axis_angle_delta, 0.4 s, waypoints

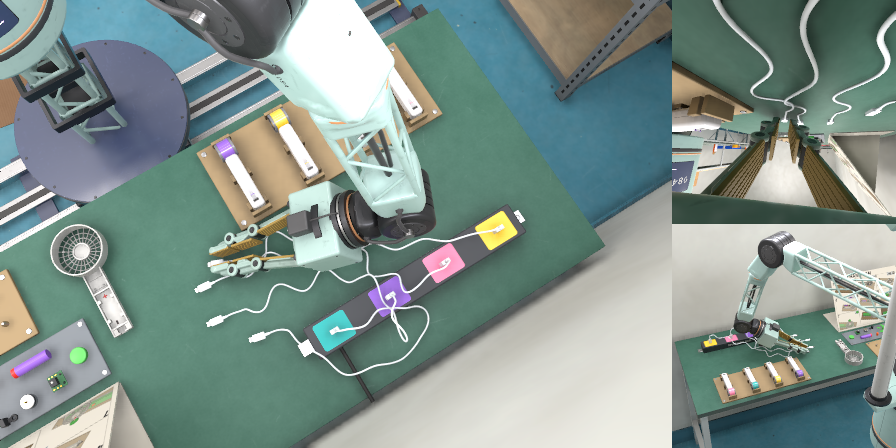R 657 159 28, -29 -82 -49, 91 -39 11, 19. Base. Camera 870 241 1024, -17 11 -98, 52 86 1

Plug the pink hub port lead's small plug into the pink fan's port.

position: 0.0 0.0 -0.2; rotation: 0.00 0.43 0.90 0.5; gripper: 0.0
base: 0.0 0.0 0.0
